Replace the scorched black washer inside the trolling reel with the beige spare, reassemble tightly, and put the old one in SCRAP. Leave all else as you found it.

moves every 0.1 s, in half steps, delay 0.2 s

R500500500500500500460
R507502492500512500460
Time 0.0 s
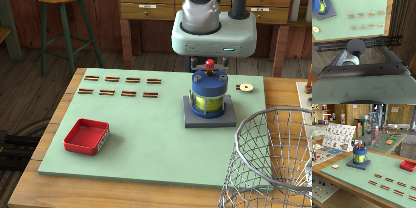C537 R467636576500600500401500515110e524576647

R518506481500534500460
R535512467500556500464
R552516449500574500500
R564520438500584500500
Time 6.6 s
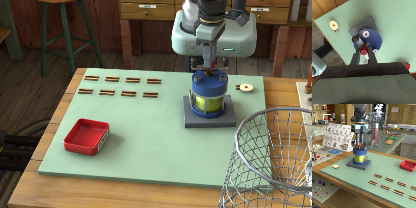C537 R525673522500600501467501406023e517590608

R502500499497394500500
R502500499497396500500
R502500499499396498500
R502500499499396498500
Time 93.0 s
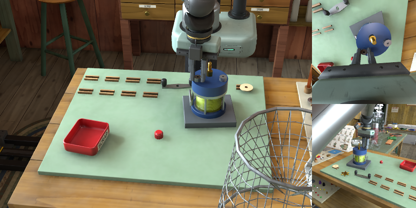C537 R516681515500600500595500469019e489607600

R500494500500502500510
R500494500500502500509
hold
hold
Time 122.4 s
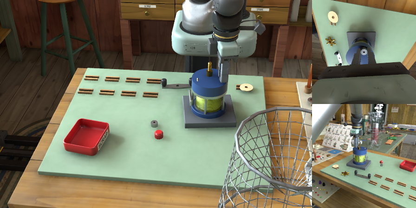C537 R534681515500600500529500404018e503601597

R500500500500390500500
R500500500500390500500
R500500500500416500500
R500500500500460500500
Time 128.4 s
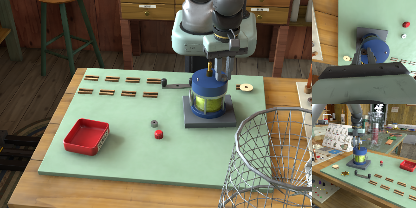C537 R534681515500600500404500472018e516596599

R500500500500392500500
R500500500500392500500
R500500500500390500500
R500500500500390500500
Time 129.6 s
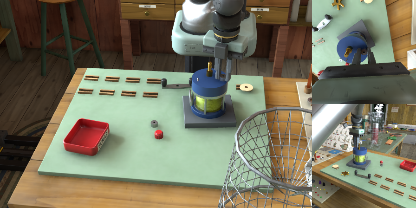C537 R534681515500600500594500465018e497605596

R500500500500498500500
hold
R500500500500500500510
hold
hold
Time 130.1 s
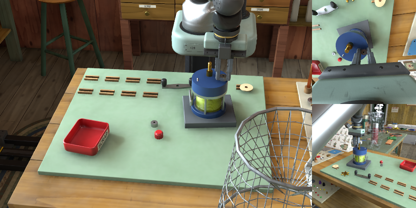C537 R534681515500600500599500483018e494607595

hold
R500500500500506500500
R500500500500540500500
R500500500500578500500
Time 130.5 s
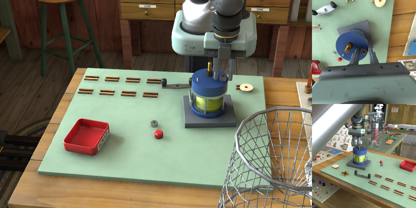C537 R534681515500600500598500482028e494607595

R500500500500594500500
R500500500500596500500
R500500500500596500500
R500500500500596500500
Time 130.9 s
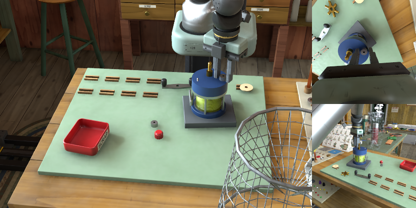C537 R534681515500600500573500432028e499604596

R500500500500594500500e521488505
R500498500500594500500
R500500500500596500500
R500500500500590500500
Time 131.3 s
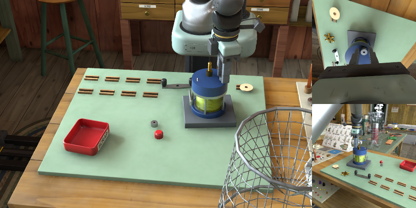C537 R534681515500600500509500400028e504600598

R500500500500556500500
hold
hold
hold
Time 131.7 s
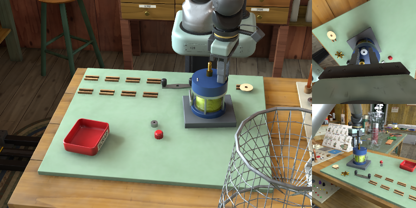C537 R534681515500600500458500409028e509598599

R500500500500500500472
hold
hold
hold
R500500500500474500500
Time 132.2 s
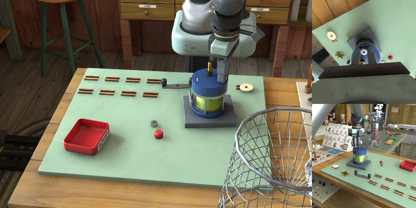C537 R534681515500600500458500409019e509598599

R500500500500432500500
R500500500500402500500
R500500500500394500500e467518492
R500500500500392500500
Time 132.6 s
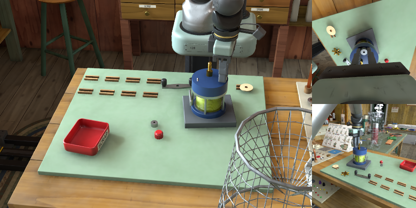C537 R534681515500600500481500402019e508599598

R500498500500392500500
R500498500500392500500
R500498500500392500500
R500498500500394500500e468524491
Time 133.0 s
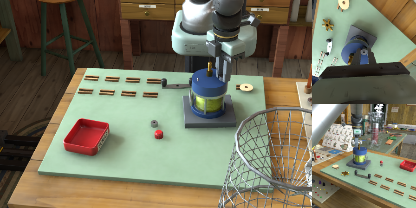C537 R534681515500600500559500419019e501602597

R500498500500392500500
R500496500498410501500
R500494500498444501500
R500496500500472500500
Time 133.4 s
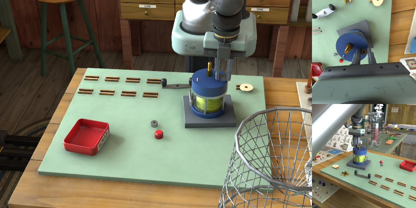C537 R534681515500600500600500497019e493608595

hold
hold
hold
R500482500
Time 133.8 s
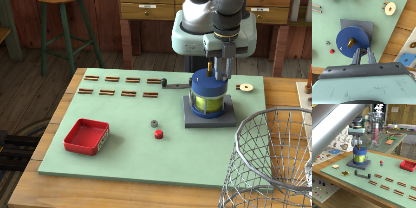C537 R534680515500600500599500516019e492609595

R502464499
R506460491500508500500
R510470480500516500500
R518494464500526500500
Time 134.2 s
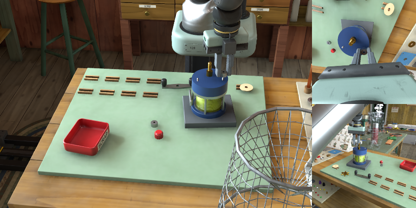C537 R534676515500600500599500515019e493608595

R526520451500534500500
R530544440500536500500
R530556440500536500500
R529562441498536501500
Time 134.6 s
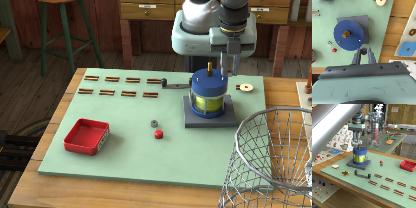C537 R537675507500600500600500497019e499611589

R527566445498534501500e536558451
R525568449500534500500
R523572453500536500500
R521568462498536501500
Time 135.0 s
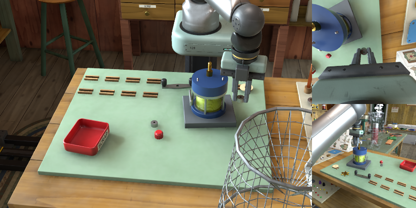C537 R544688495500600500595500470019e508622577

R517564470498534501500
R509556478497528500500
R505548486499522498500
R502538496500512500500
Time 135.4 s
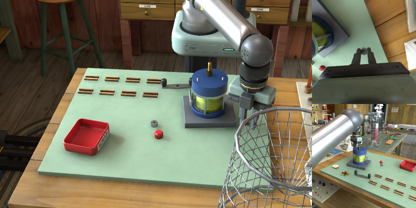C537 R548703486499600501584501445019e516634569

R502530499
R500518500
R500510500
hold
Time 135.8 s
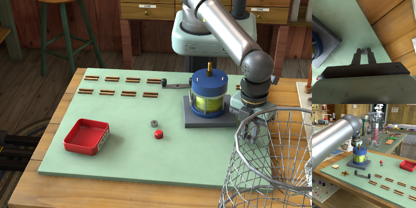C537 R549712484500600500578500437019e518639568

hold
hold
R500502500500500500510
R500502500500500500509
hold
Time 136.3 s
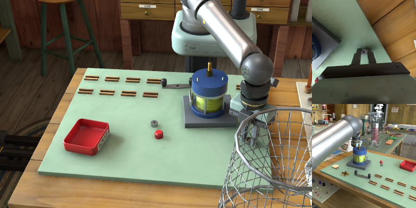C537 R549713484500600500578500437019e517639567

hold
R500488500
R500472500
R496450505500514500500
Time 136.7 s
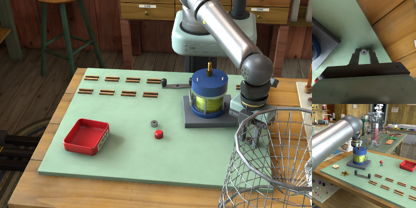C537 R549714484500600500578500437028e517639567

R491428514500538500500
R481414529500564500500e479438533
R471410544500588500500
R463416557500600500500
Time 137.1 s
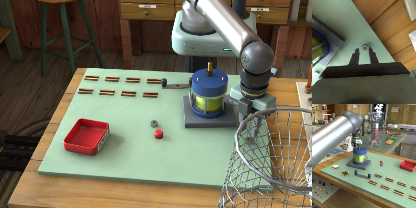C537 R548701486500600500564500423028e516629572

R459422565500606500500
R454430572502606499500
R452436576502606499500
R450440577500606500500
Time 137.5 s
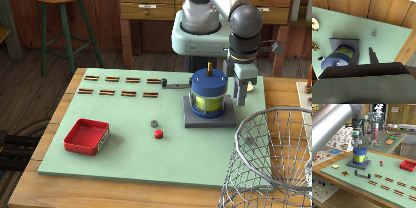C537 R541685497499600499503499400028e511614582

R450446577500606500500
R456460568502596499500e502444573
R468480551502576499500e502464553
R480494530502550499500
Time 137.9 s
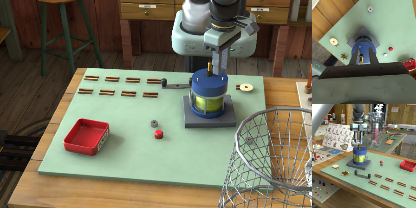C537 R530671514499600499429499429028e510596601

R492498513
R498500501500504500500
hold
R500500500
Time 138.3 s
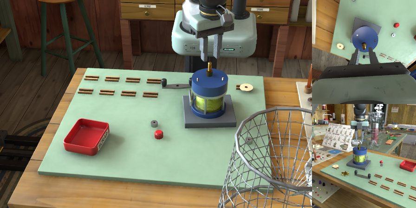C537 R525669522500600500407500462028e511590609

R500508500
R500520500
R500534500
R500542500
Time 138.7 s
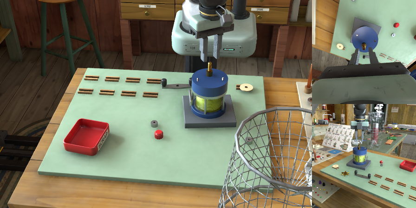C537 R525669522500600500407500462028e511590609

R500542500
R500534500
R500524500
R500516500
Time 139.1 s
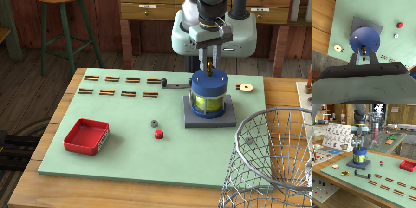C537 R525678522500600500407500462028e510592607

R500508500
hold
R500500500
hold
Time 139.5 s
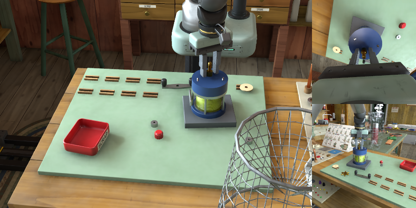C537 R525681522500600500407500462028e510592606

hold
R500500500500500500483
hold
hold
hold
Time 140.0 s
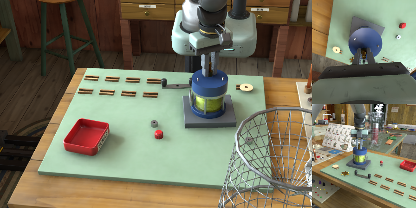C537 R525681522500600500407500462015e510592606

R500494500500500500494
R500484500
R500464500
R500446500
R501432502
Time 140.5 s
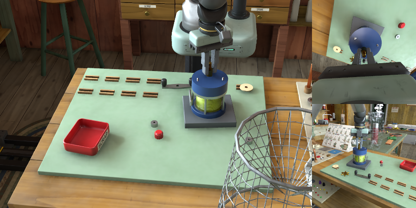C537 R525678522500600500407500462015e510592607

R500424500
R491432502
R479450505
R457478509
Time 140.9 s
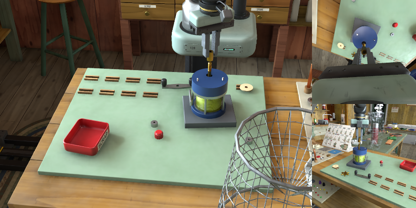C537 R524662522500600500408500462015e512589611

R431510514
R416534518
R415546520e464504512
R417556519
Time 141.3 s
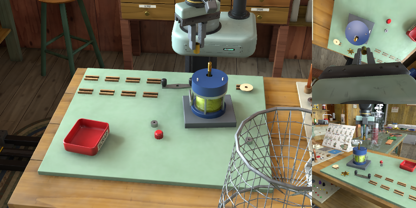C537 R513662524500600500408500462015e510588613

R419562518
R423566517
R425568516
R428572516
